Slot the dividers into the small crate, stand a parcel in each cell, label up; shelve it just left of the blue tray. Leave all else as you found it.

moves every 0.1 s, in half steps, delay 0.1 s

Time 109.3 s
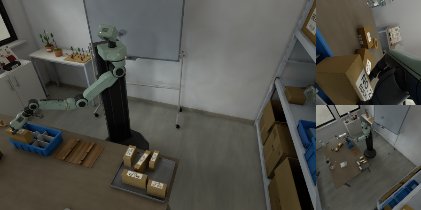C538 R232784526441579518471500404035t521518649i520591650m508554576r486552567e345754585

R500530500
R502538501
R503546499
R501550498
R502548501
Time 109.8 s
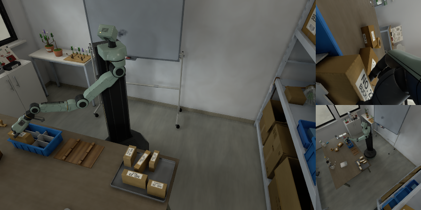C538 R232795526442579518471500404035t521518649i520591650m508554576r486552567e346756585

R502542501
R502530501t499517498
R502518501
hold
R500500500
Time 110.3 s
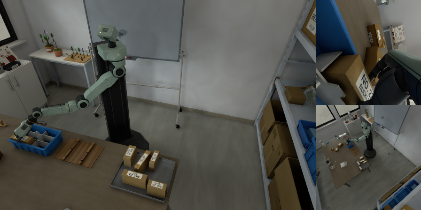C538 R232804526441579518471500404035t520518649i519591650m508554576r486552567e347757586

R500500500498500499500
hold
hold
Rt500512498i502489498
R501500498t500504500i501496500
Rt500499500i500501500
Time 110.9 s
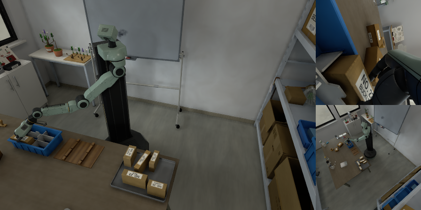C538 R232804526442579517471499404035t520518649i519591650m508554576r486552567e347757586

hold
Ri500501500
R500500500t500499500
Rt500497500i500503500
Rt500496500i500504500
Rt500498500i500504500
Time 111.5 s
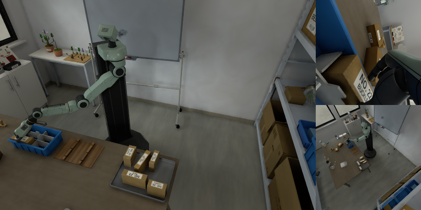C538 R232804526442579517471499404040t520515649i519594650m508554576r486552567e346757586

hold
hold
hold
R499500497
hold
R499496497t500501500m500499502r500499502
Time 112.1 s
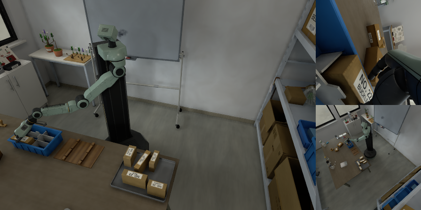C538 R232804525442579517471499404044t520513649i519597650m508554576r486552567e346757586

R500478500m500499507r500498506
R505458499t499502499i500498500m500499513r500497512
R531458495500498500500t499505499i500495500
R557470490500496500500t500505500r500499506
R581486486502494501500t500505500i500496500
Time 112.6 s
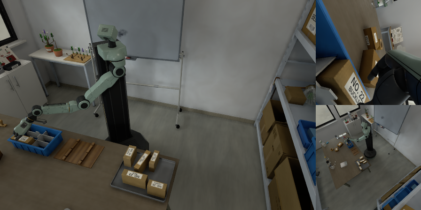C538 R236797524441579516473499404037t519517648i519594650m508552589r486549579e348759586

R595496483502494501500t500502500
R600502481501492498500t500499500i500499500
R603502481501492498500t501500500i500499500
R606502480501494498500t501506499i501493499m500500499r500500499
R606502480501494498500t500501500i500499500m500501500r500500499
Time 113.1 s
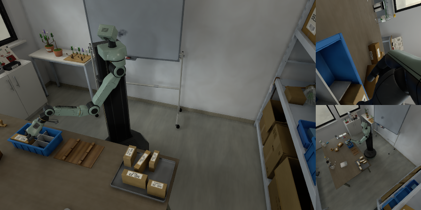C538 R263795520440579512479499402033t520519648i519591650m508552589r487548580e365776588

R606502480501492498500t499500500m500500501r500500501
R606504480501492498500m500500501r500500501
R606504480501492498500
R606502480501492498500
R606502480501492498500
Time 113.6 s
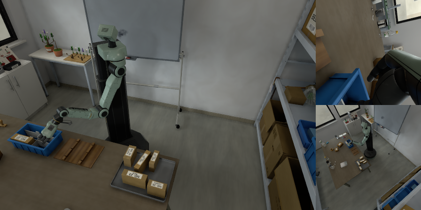C538 R292796514439579508487499401031t519521648i519591650m508552590r487548580e382787590

R606502480500490500500
R606502480500490500500
R606500480501490498500
R606500480501490498500
R606502480501488498500
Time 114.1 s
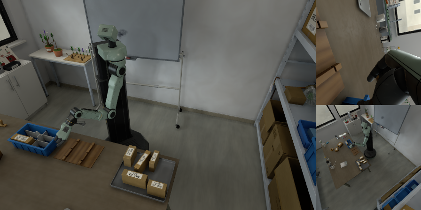C538 R321796509438579502496499400031t519521648i519591650m508552590r487548580e397794595

R605502482501488498500
R606500480501488498500
R604500479500486500500
R606502480500486500500
R605500482501486498500
